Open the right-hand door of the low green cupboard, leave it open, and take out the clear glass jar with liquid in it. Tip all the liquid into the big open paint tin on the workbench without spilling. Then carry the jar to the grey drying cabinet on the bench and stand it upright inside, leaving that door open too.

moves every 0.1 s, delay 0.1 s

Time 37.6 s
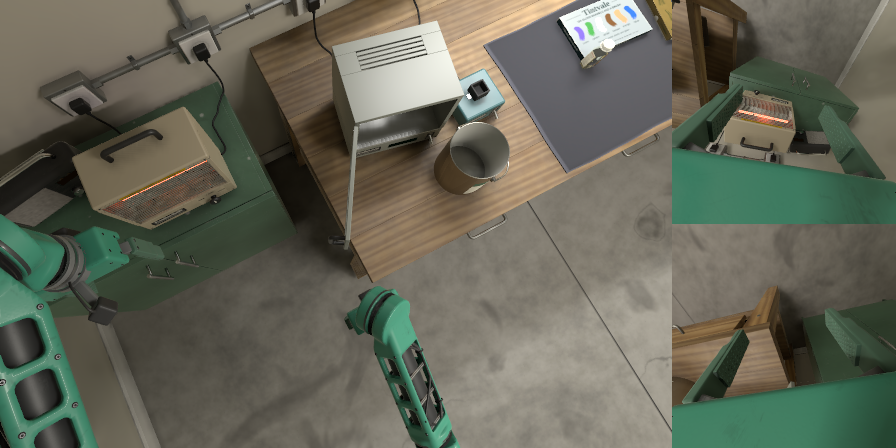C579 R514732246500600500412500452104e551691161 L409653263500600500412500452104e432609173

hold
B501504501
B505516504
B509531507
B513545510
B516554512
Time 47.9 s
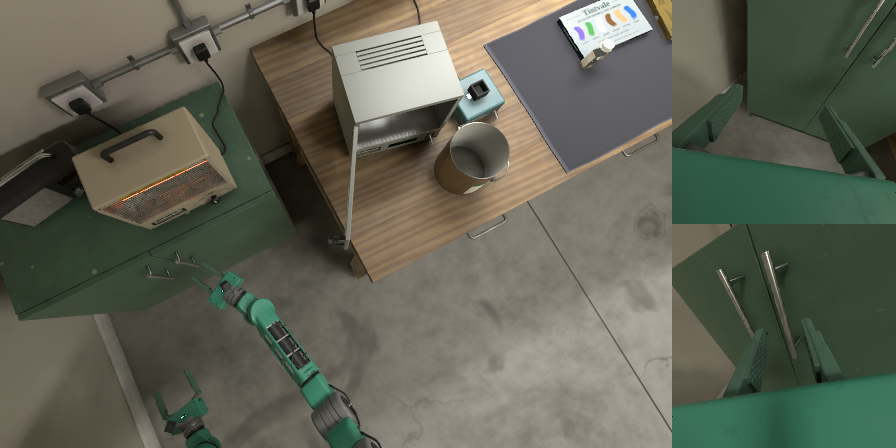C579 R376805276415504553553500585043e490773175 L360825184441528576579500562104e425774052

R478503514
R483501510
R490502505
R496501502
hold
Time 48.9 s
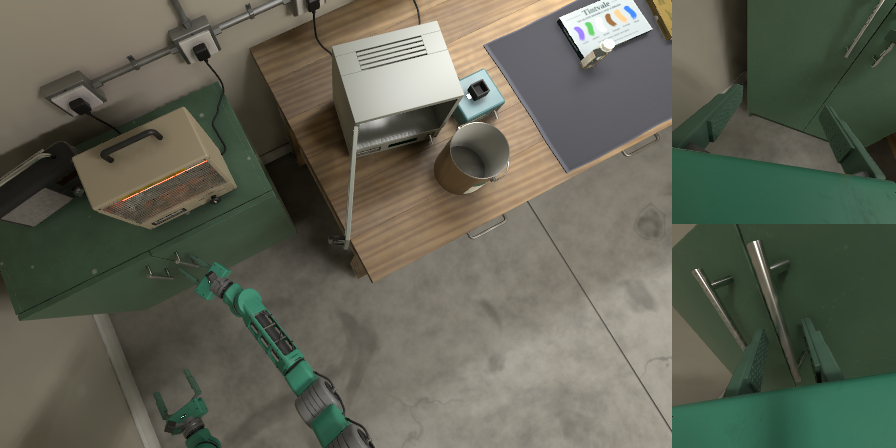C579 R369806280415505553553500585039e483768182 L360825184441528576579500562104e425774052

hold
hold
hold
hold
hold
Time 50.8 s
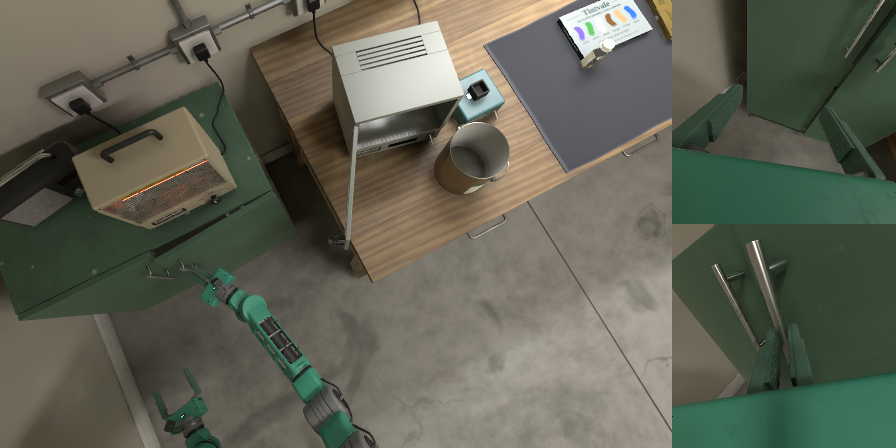C579 R376806272414505551551500586012e493774171 L360825184441528576579500561104e425774052

R540500462500499501500
R543500464500498500500
R545500467500498500500
R548500470500498500500
R550500473500499500500
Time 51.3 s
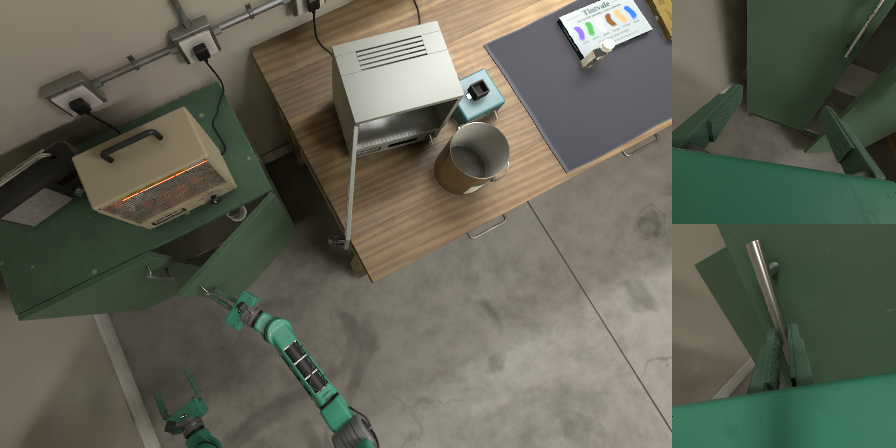C579 R398806253412505548548500588011e512778150 L360825184441528576579500561104e425774052

R552500477500499500500
R552500481500499500500
R553500484500499500500
R556500487500499500500
R556500491500499500500
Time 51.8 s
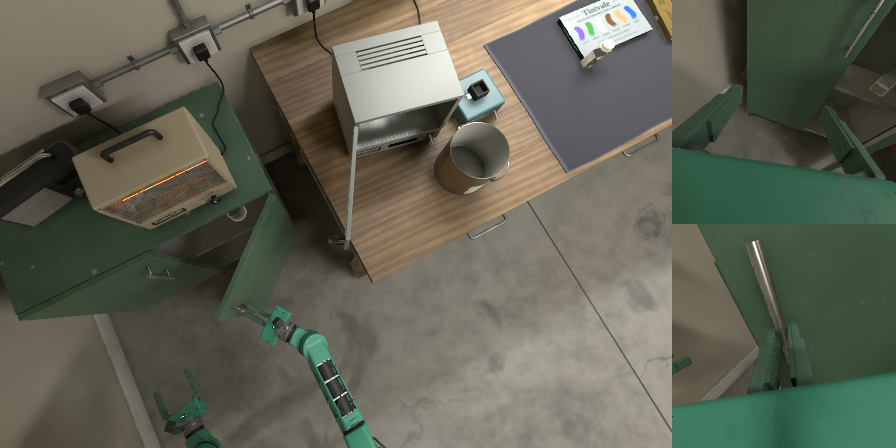C579 R425806242411505544544500590011e521774131 L360825184441528576579500561104e425774052

R556500495500499500500
R557500498500499500500
R557500503500500500500
R556500506500499500500
R556500510
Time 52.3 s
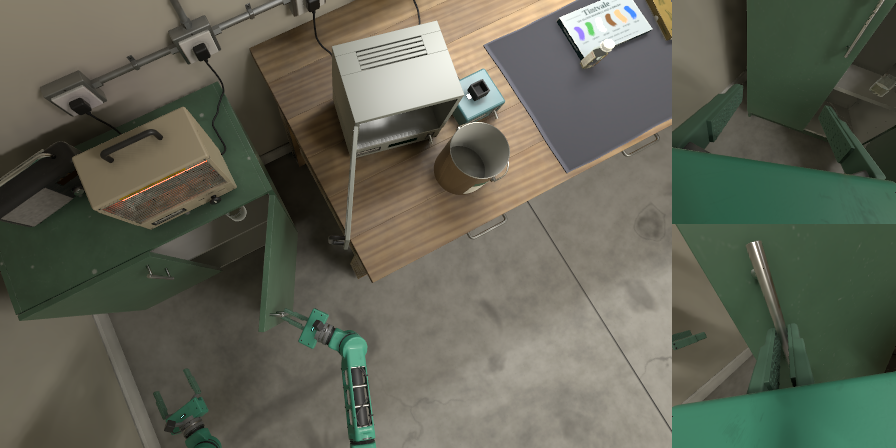C579 R454806241409506541541500591012e513773126 L360825184441528576579500561104e425774052

R556500514500499500500
R554500517500499500500
R551500520
R545500520500500500500
R537500519
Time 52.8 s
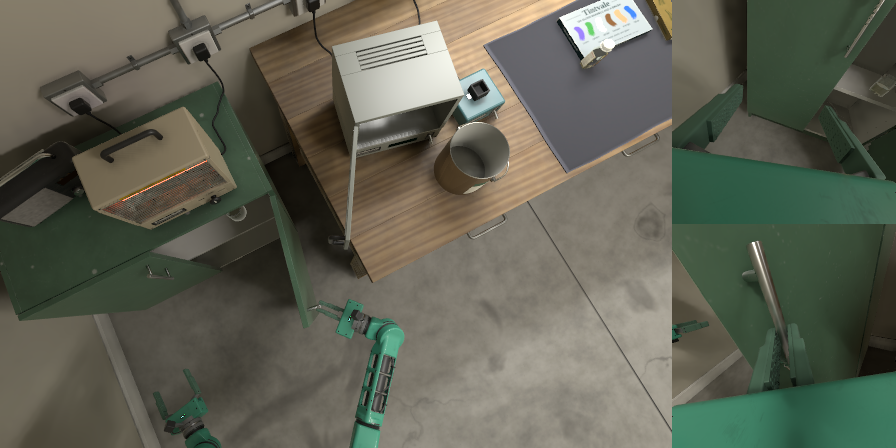C579 R480806249407505537537500593012e510776141 L360825184441528576579500561104e425774052

R528500516
R520500512500501500500
R511500507
R505500503
hold
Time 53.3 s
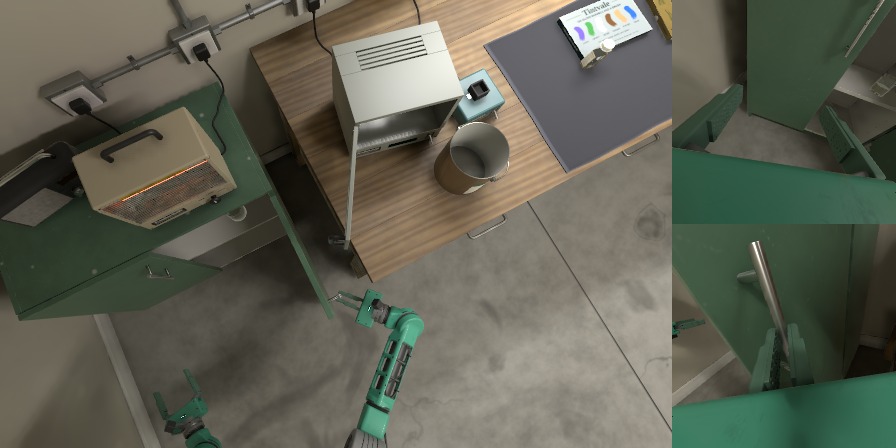C579 R491806255407505537537500593012e513777149 L360825184441528576579500562104e425774052

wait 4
R501500501
hold
hold
hold
R501500500500500500514
hold
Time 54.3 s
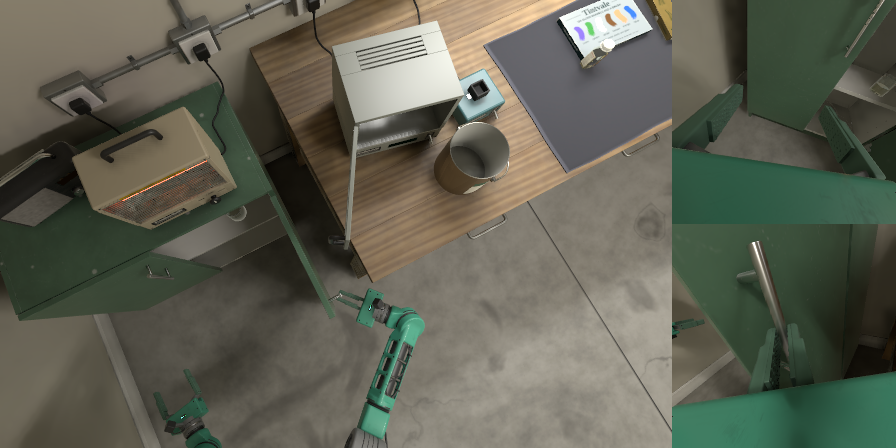C579 R491806255407505537537500593011e513777149 L360825184441528576579500562104e425774052

hold
R500500500
hold
hold
R505500498
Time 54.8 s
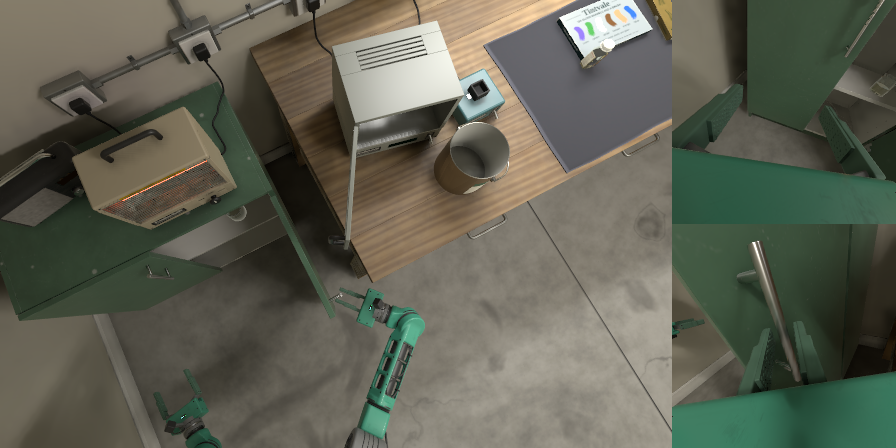C579 R492806255407505537537500593026e513777149 L360825184441528576579500562104e425774052

R514499494
R524499490
R532498488
R532498488
R526499490
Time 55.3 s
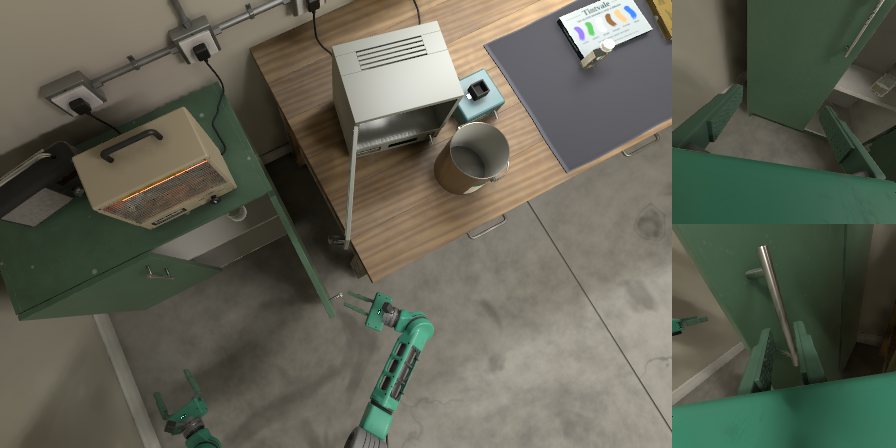C579 R502805251407505537537500593026e513776150 L360825184441528576579500562104e425774052

R515500494
R506500497
hold
hold
hold
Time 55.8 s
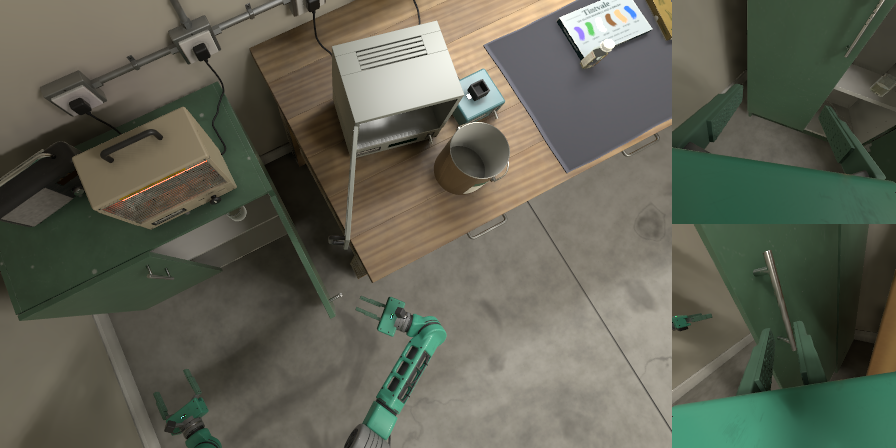C579 R508805249407505537537500593026e514776151 L360825184441528576579500562104e425774052

hold
B500499499
B505499493
B514498481
B525496466
B535493452
B543491440
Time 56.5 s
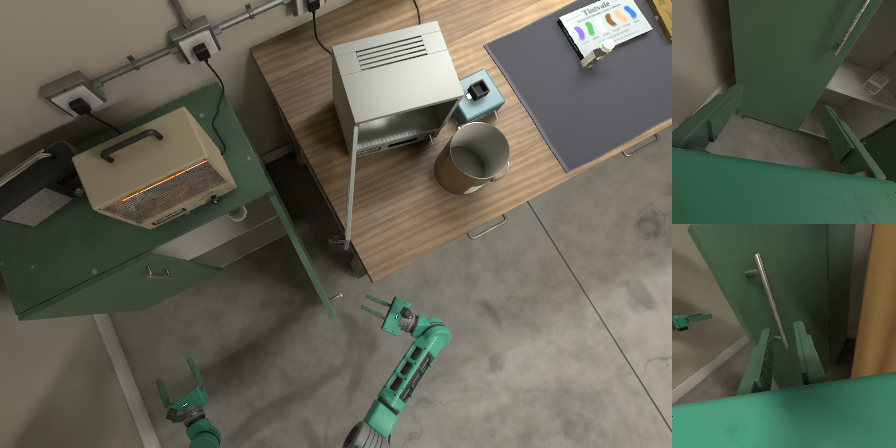C579 R516805252411505545545500589026e513776155 L363825201448528581584500554104e416774064

B549490432
B553489426
B556488422
R500499502 B555488423
B553488426
